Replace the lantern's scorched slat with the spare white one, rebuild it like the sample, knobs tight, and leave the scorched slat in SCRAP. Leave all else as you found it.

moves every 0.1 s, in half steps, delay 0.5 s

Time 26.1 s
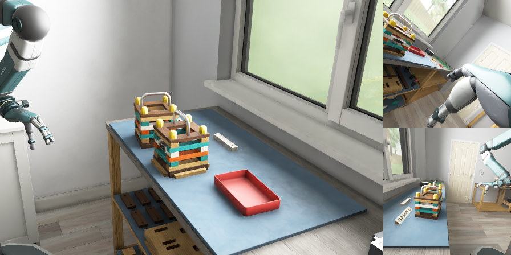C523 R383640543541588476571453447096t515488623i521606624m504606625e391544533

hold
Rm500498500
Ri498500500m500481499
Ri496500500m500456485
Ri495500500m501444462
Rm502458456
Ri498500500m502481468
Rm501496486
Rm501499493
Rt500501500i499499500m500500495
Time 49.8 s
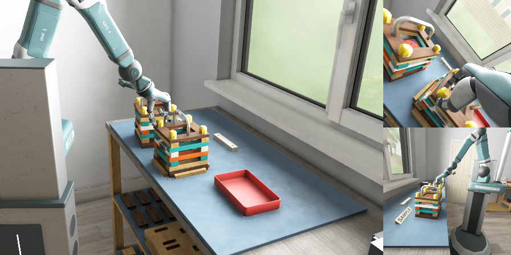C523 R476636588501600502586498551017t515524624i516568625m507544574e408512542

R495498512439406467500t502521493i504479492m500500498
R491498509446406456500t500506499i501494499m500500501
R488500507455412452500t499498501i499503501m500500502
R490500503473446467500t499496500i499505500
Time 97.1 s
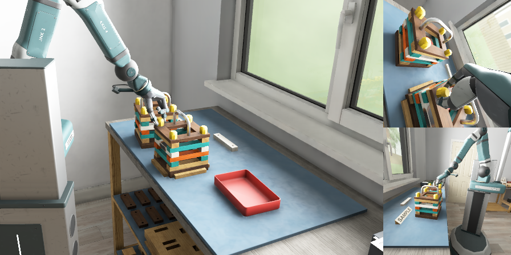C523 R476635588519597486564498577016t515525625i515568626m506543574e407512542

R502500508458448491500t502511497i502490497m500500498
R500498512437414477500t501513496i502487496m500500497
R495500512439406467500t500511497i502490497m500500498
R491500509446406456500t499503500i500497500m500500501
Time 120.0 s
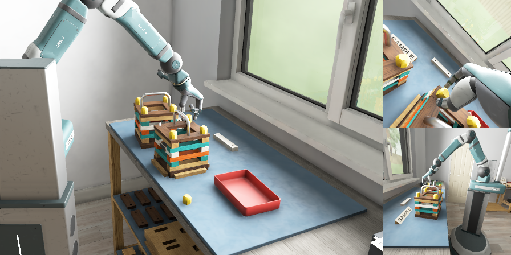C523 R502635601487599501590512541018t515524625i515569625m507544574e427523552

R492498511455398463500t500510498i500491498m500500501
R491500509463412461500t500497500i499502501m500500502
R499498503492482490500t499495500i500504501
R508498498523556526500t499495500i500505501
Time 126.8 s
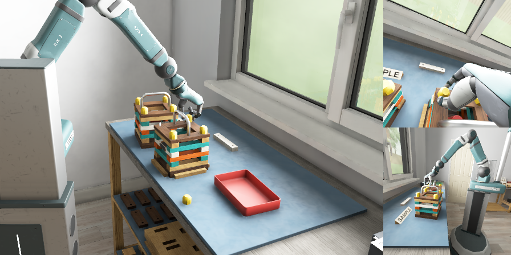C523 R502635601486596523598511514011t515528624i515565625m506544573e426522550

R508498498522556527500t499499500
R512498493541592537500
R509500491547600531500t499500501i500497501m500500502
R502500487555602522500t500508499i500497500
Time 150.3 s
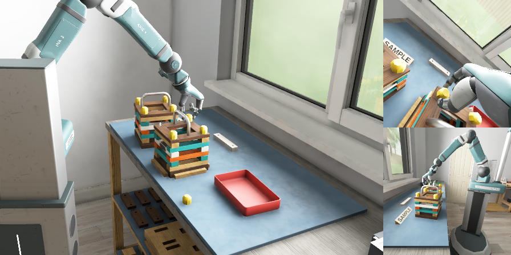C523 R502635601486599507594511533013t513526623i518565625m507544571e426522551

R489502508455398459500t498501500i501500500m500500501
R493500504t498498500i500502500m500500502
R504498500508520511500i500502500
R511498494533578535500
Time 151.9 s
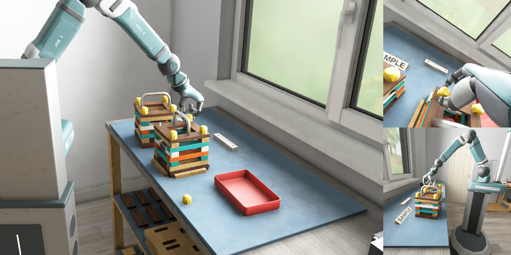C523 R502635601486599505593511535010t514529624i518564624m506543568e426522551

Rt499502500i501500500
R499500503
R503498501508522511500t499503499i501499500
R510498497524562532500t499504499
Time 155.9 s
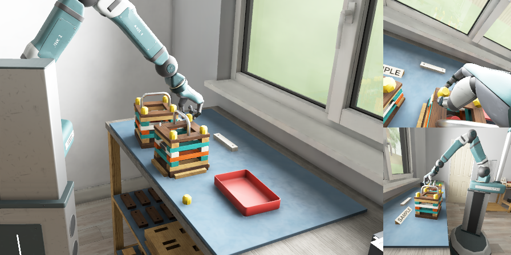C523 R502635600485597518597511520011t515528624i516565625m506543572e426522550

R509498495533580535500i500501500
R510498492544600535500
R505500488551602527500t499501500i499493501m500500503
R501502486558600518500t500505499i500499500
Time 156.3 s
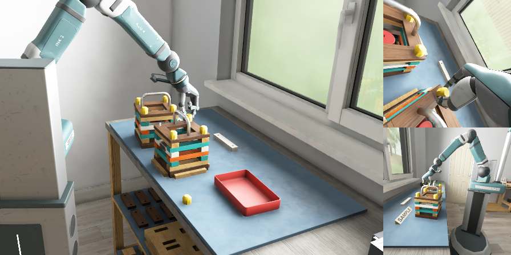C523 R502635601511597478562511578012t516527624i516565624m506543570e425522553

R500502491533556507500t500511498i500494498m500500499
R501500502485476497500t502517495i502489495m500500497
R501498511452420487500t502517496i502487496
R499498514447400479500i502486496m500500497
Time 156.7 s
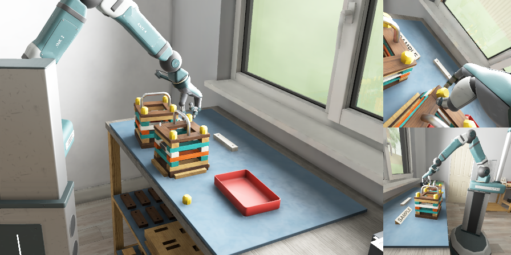C523 R502635601490599495586511549015t516525624i516567625m506543571e426522552

R493500513450398468500t500508498i500493498m500500499
R490502510456398458500t499500500i499501500m500500501
R494500506477444474500t499498500i500503500m500500502
R503498501508524511500
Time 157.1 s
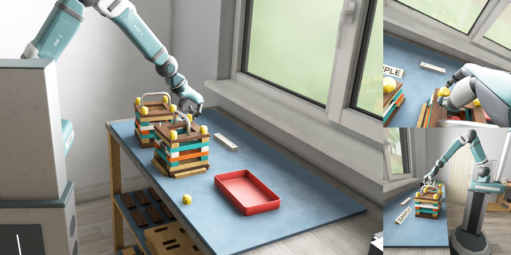C523 R502635601485597518597511520012t515528624i516565625m506543572e426522550

R511498494533580535500
R510498492544600535500
R505500488551602527500t500502500i500493501m500500503
R501500486558600518500t501506499i500499500m500500502
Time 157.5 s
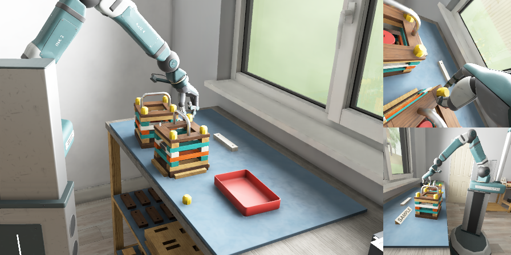C523 R502635601511597478562511578012t516527624i515565624m506543570e425522553

R500500491533556507500t501512497i501493498m500500499
R501500502485476497500t501518495i501488495m500500497
R501500511452420487500i502486496m500500497
R498500513447400479500t500511498i501491498m500500497
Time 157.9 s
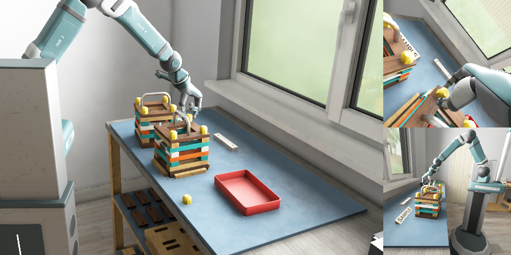C523 R502635601490599495586511549016t515524624i516567624m506543571e426522552

R492500511450398468500t500506499i501496499m500500499
R490502510456398458500t500501500i500501500m500500501
R490502508466422464500t500499500i500502500m500500502
R496502505483462482500
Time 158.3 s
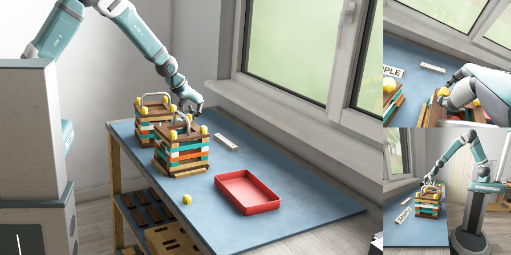C523 R502635601485597518597511520012t516528624i516565624m506543572e426522550

R499500503
hold
hold
Rt500502499
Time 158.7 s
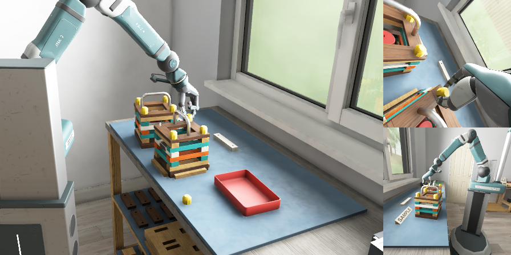C523 R502635601512597478561511578013t516527624i516565625m507543570e425522553

R502500499502506504500
R505498497516540521500
R511496494532580537500
R511496492543598538500
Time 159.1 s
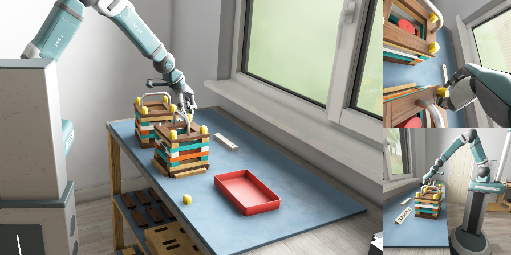C523 R502635601523594474548512587015t516525625i516567625m507543571e424522553

R509498491549602530500t499499500i499497501m500500503
R503500489555602522500t499501500i499501500
R500502488551586513500t500506499i500496499m500500501
R502502495510516501500t501512498i502491497m500500497
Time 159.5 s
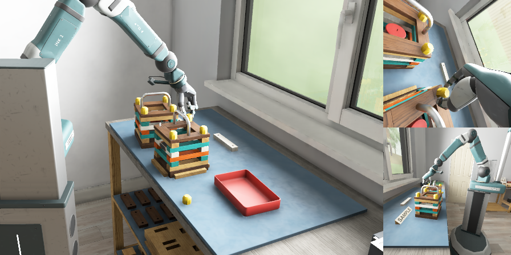C523 R502635601509597478564511576015t516525624i516567625m507543571e424522553

R501500506466444491500t502513497i502489497
R500500512447406483500t501514497i502489497m500500497
R495500512447398474500t500510498i501492498
R491502512453398464500t500503499i500498499m500500501
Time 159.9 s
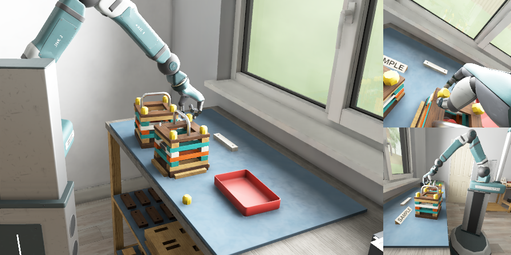C523 R502634601485597520598511517015t515525624i515567625m507543574e425522551

R489502508464412463500t500498500i500502500
R496500502493482492500
R507498496523558526500i500501500
R512498493541594537500
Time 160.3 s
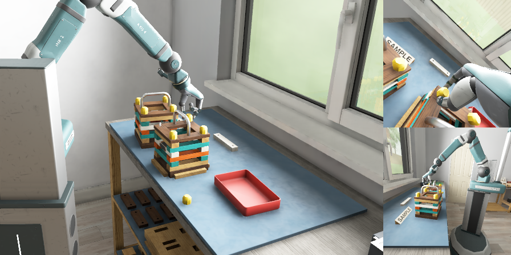C523 R502634601491599493585511552012t516527624i516565624m507543570e426522551

R509498491547602531500t500504501i499498501m499500503
R502500487555600522500t499502500i499500501
R499502487552586512500t500508498i500495499m500500501
R500500496511518503500t501513496i502488496m500500497
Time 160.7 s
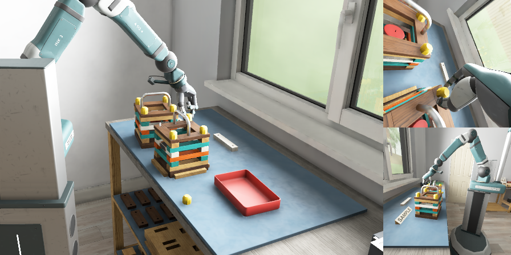C523 R502635601509597479564511576015t516525624i516567624m507543571e424522553

R502498508464444492500
R501500513446406481500t501512497i502487496m500500497
R495500512449398473500t501509498i501491498
R490500508453398464500t500504499i500498499m500500501
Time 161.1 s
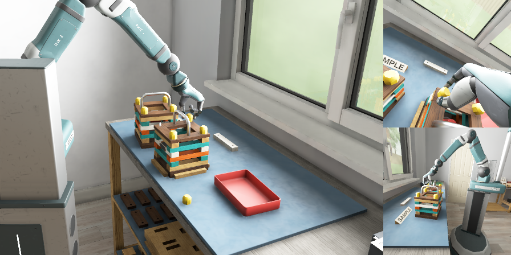C523 R502635601486597520598511517013t515527624i515567625m506543574e426522551

R488502507460406460500t499499500i499502500
R491502505476442472500i500502500
R496500502492478489500
hold
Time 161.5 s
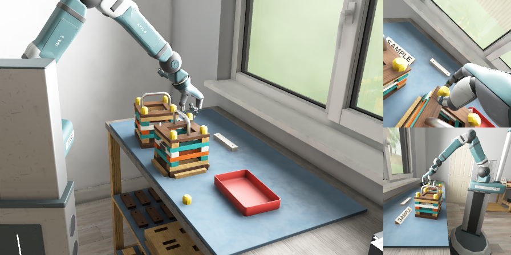C523 R502635601491599493585511552010t516529624i516564624m506543570e426522551

hold
hold
hold
hold
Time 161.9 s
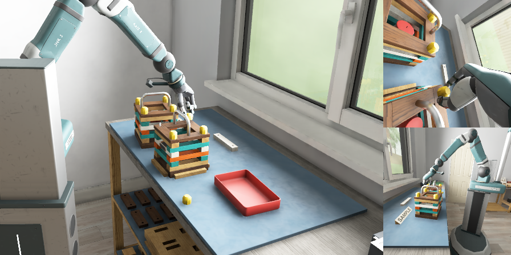C523 R501635601523594474549512586013t516528624i516567624m506543571e424522553

Rt500499499i500501500
hold
Rt500499500
hold
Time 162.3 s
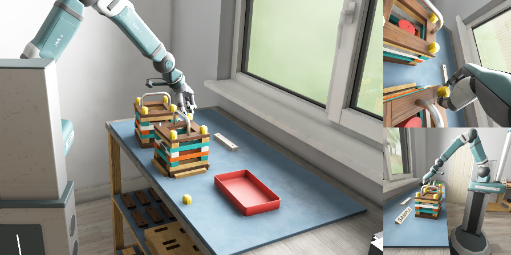C523 R502635601524594474548512587013t515527624i516567625m506543571e424521553

R500500500504508503500t500498501i499502501m500500501
R504500498512528514500t500497501m500500502
R508500498520548523500i499502501
R510500497523556526500t500498500m500500502
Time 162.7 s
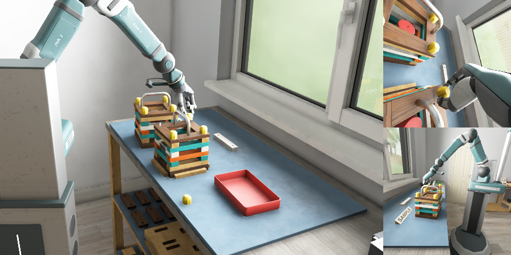C523 R502635601523594474548512587014t515527623i516568625m506543571e424521553

R507500496519550522500t500508500i500491500
R504498498511528512500t500503500i500496499
Rt501507499i501493498m500500498
Rt501509497i501493497m500500497
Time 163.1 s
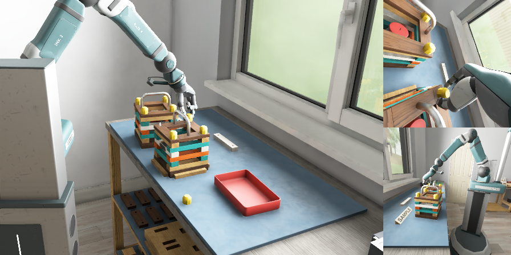C523 R502635601513596477559511580017t515524624i516570626m506543573e424522553

Rt501510497m500500497
R500500500t501511497i501493498m500500497
Rt501511498m500500497
Rm500500497
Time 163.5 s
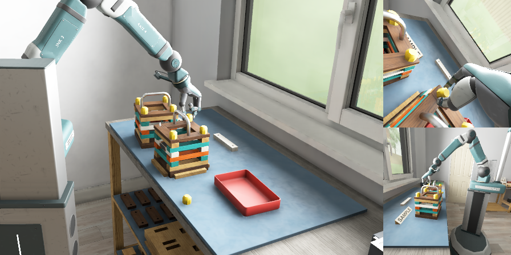C523 R502635601495599487578512561014t515525625i516565625m506543574e426523552

Rm500500497
R501498502m500500497
R501496502
R500494500m500500497
R500492500
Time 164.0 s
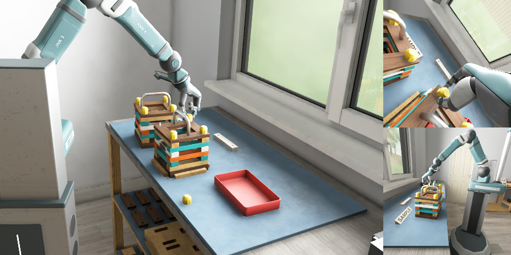C523 R502635601496599487578512561012t515527624i516564624m506543569e426523552

hold
Rm500501498
hold
hold
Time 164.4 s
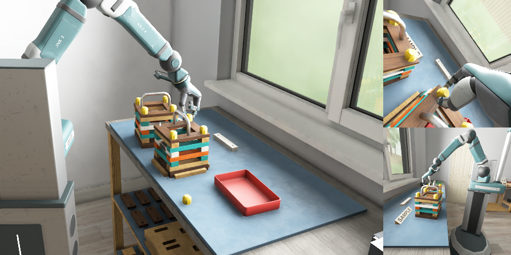C523 R502635601495599487578512561012t515527624i516564624m506543566e426523552

R500478500
R501458506
R499458535500494500500
R494474567498488501500
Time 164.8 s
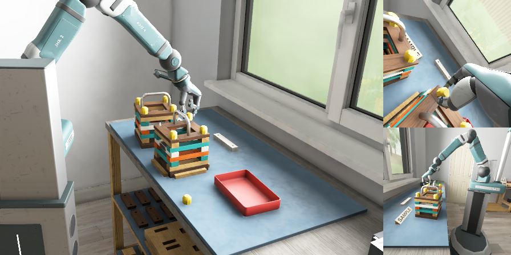C523 R502634601496599487578512561012t515527624i516565625m506544563e425522552

R488490595498484501500
R483500607500482500500
R477504608500482500500
R473504608500482500500
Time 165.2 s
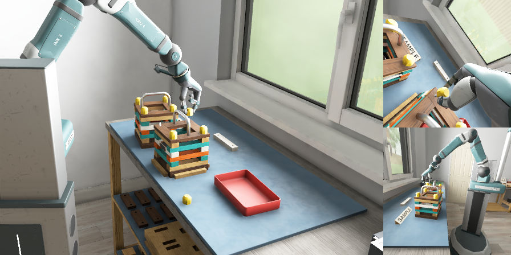C523 R502628602496599487578512562012t515527624i516565625m506544563e424521551

R468504609502482499500
R464504609502482499500
R458504607500482500500
R455504605500482500500
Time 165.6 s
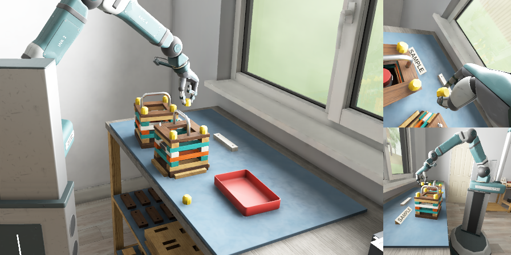C523 R500626622497599486569513571012t515528624i516565625m506544563e424524558

R451504602502482499500
R447504600502484499500
R444504597502484499500
R441506596502484499500
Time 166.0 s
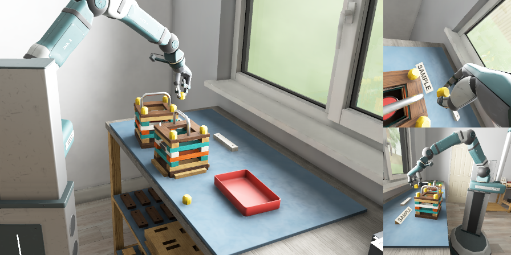C523 R493627645499599485559513580012t515528624i516565625m506544563e425531569

R436512592500484500500
R436524587500484500500
R443548575502486499500
R451570561502490499500
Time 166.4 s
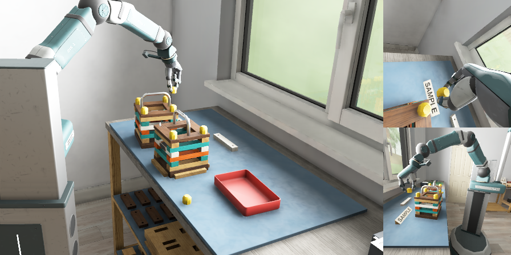C523 R483628667501599485548513587012t515528624i516565625m506544563e424538580

R467590539502494499500
R482602521500496500500
R491606509
R496604502
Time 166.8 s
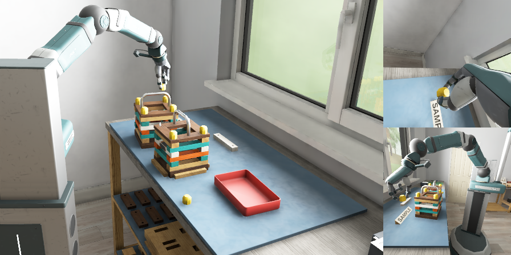C523 R470632686502599485537513592012t515528624i516565625m506544563e421548591

R499588498
R500566500
R500544500
R500530500t501507499i500494499m500501500
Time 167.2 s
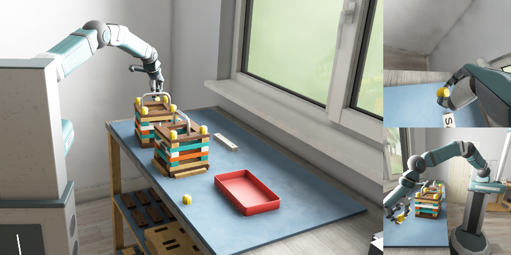C523 R464652693503599485533513594012t515528624i516565625m506544563e420562598

R499514498t500502500i500498500m500501500
Rt500499500i500501500m500499500
Rt500497500i501503500m500499500
Rt500495500i500505500
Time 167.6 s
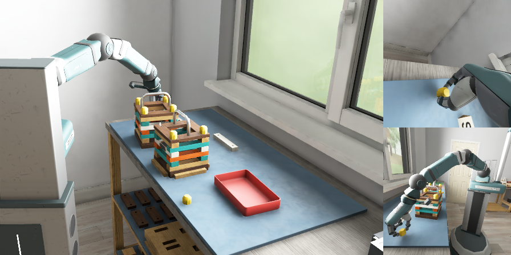C523 R464669693503599485533513594012t515528624i516565625m506544563e421573602

Ri500504500
Ri500504500
hold
hold
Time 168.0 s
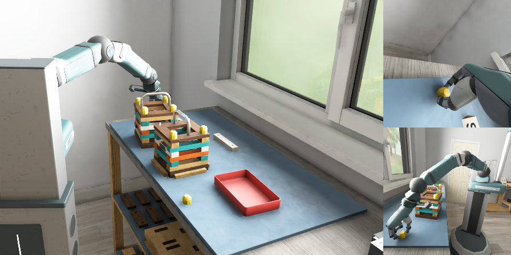C523 R464672693503599486533513594014t515526625i516566625m506544563e422575602

Ri500502500
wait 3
Ri500501501
hold
hold
